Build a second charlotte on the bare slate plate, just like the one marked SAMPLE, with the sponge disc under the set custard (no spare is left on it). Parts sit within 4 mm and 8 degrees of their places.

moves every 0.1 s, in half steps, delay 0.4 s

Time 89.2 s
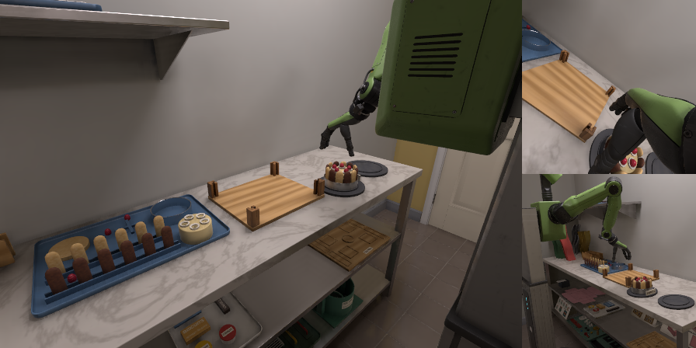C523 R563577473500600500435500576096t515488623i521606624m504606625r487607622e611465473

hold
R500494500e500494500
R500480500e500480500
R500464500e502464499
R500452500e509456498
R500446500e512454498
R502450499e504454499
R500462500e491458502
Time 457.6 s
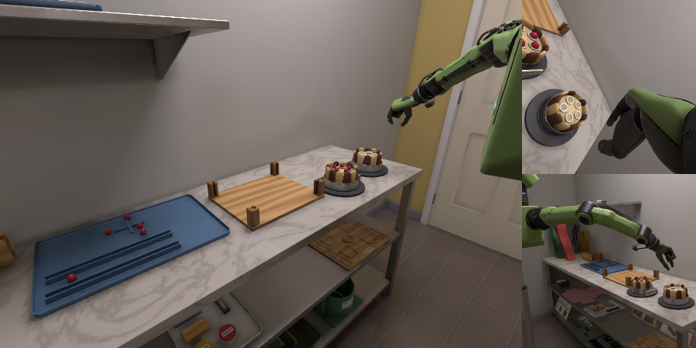C523 R649572540517591538421490560017t515524624i515569625m506544574r490541566e660498444

R581562441479542519500
R569552445481536515500
R555540453486530511500
R536528468491520507500
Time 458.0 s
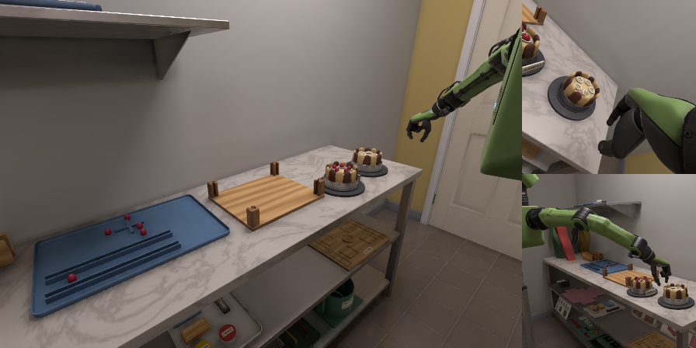C523 R667586528510598515445493583018t515524624i515570625m506544574r490541566e666505440

R522518480495512504500
R508508491
hold
R499498498
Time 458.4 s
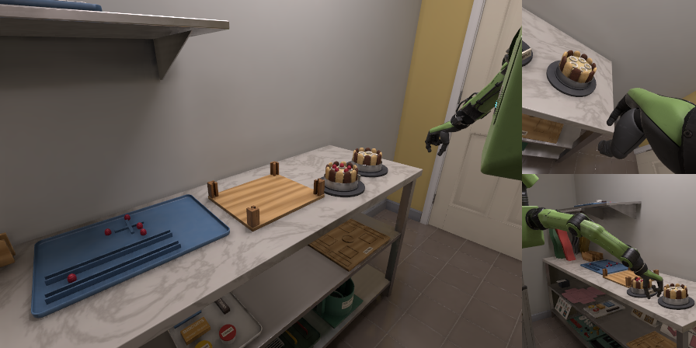C523 R681597517501600502468499595018t515524624i515570625m506544574r490541566e672511435

hold
hold
hold
B501500505
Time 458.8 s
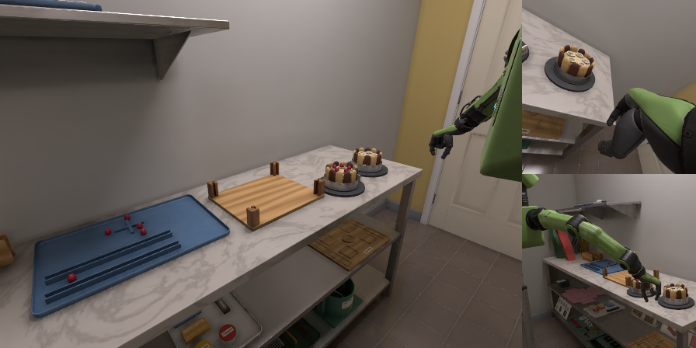C523 R683599515500600500471500596018t515524624i515570625m506544574r490541566e673512434

B504500515
B508500527
R494500502 B511500538
R491500502 B513501547
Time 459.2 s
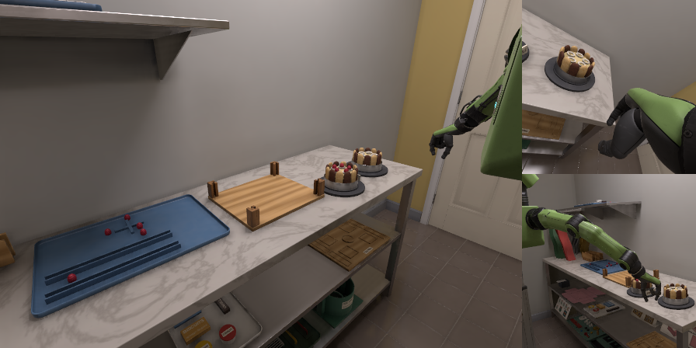C523 R683599515500600500471500596018t515524624i515570625m506544574r490541566e673512434

B515501556
R497498500 B517501563
B519501568
R497498500 B521501574
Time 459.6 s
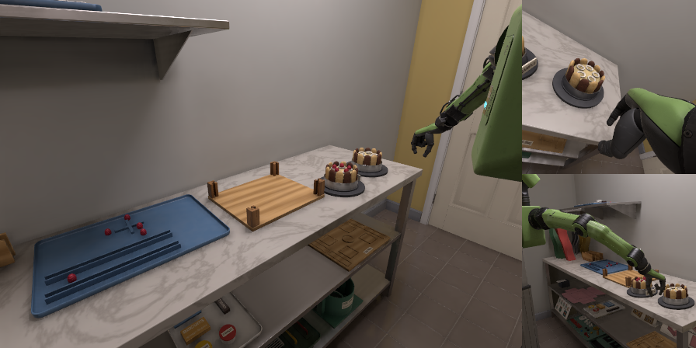C523 R663599523500600500463499593018t515524624i515570625m506544574r490541566e663512440

B522502578
R496498498 B522502581
B522502580
R500498497 B522502577
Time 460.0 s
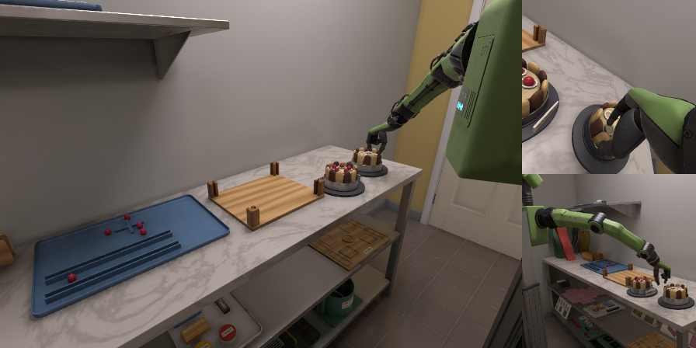C523 R617599534500600500446500584018t515524624i515570625m506544574r490541566e635512453

B521502576
B520502572
B518501565
B516501558
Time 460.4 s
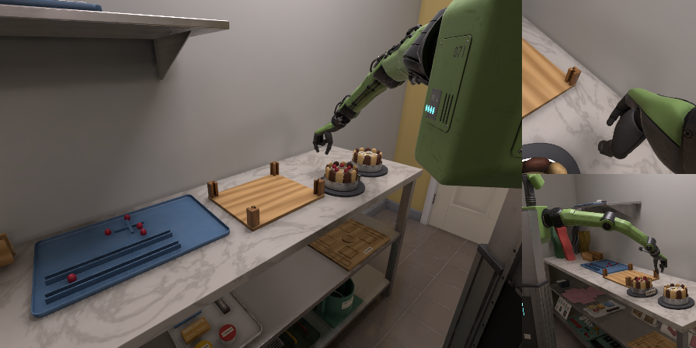C523 R558599536500600500427500568018t515524624i515570625m506544574r490541566e596512461

R504498499 B514501551
R506498501 B512501543
B509501532
R503500500 B506501522
